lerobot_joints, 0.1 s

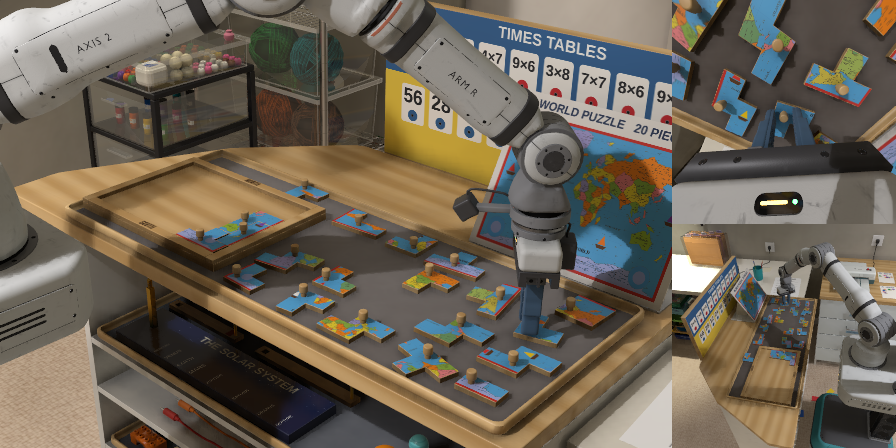R joints 44 60 70 0 50 7, 545 -464 28, 0 0 -100, 77 63 0, 22. Torso joints 506. Base. Camera -355 -1034 667, 63 64 -44, 71 -71 0
{"j1.pos": 43.8, "j2.pos": 60.2, "j3.pos": 70.2, "j4.pos": 0.1, "j5.pos": 50.0, "j6.pos": 7.0, "grip.pos": 20, "t1.pos": 505.9, "forward.pos": 0.0, "left.pos": 0.0, "turn_left.pos": 0.0}

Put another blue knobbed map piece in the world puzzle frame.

{"j1.pos": 43.8, "j2.pos": 60.1, "j3.pos": 70.2, "j4.pos": 0.1, "j5.pos": 50.0, "j6.pos": 7.0, "grip.pos": 6, "t1.pos": 505.9, "forward.pos": 0.0, "left.pos": 0.0, "turn_left.pos": 0.0}
